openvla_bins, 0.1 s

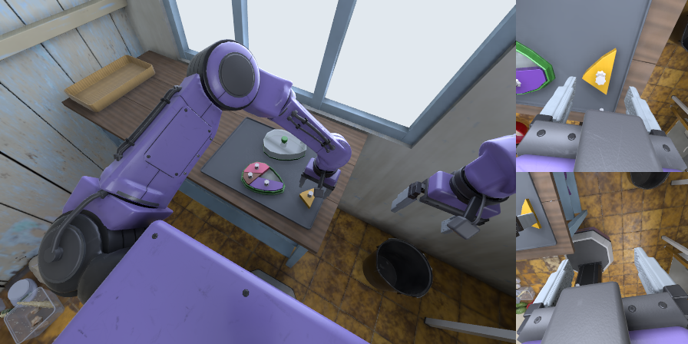R 363 97 457, 0 53 85, 88 40 -25, 94. L 192 57 705, 0 54 84, 86 44 -27, 76. Camera 706, 0 -53 -85

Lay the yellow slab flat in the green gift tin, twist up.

128 128 128 128 128 128 255 127 132 134 130 127 128 157
